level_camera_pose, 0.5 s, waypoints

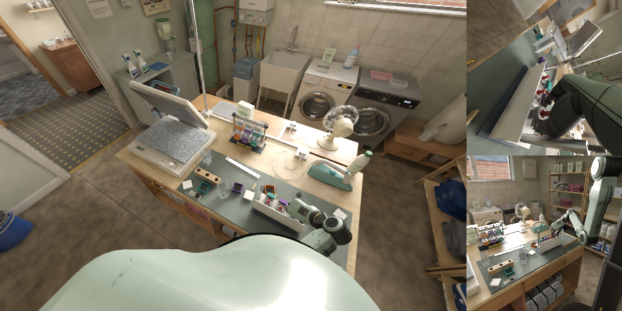R 307 806 291, 27 91 31, -77 1 64, 17, tips 21 30 148, 20 79 150, 8 54 76, -13 52 67. Base. Camera 944, 0 78 63, 100 0 0
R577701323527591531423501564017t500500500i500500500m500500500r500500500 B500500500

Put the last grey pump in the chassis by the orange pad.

R577707323527591531423501564002t501508499i501492498
